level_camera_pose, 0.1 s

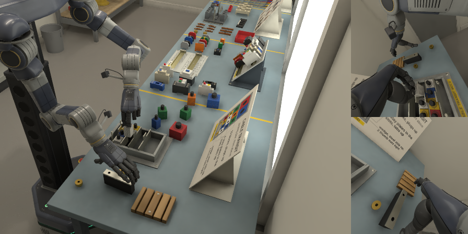R -170 863 733, -4 100 -8, 91 0 -41, 96, tips 15 -36 106, 21 130 107, 4 130 108, -12 131 105, -31 124 85. L -154 823 962, 1 100 -1, -3 1 100, 6, tips 15 -35 124, 23 -55 125, 6 -57 125, -10 -43 55, -22 -42 51. Base. Camera 960, 3 63 77, 100 -5 0
R458716433496600492591500459096t500500500i500500500m500500500r500500500l500500500 L461706490501600499497501600006t500500500i500500500m500500500r500500500l500500500 B500500500

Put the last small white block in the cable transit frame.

Rt500501501l500501499 L462709491501600498497502600000t500492498i499504499m500505498
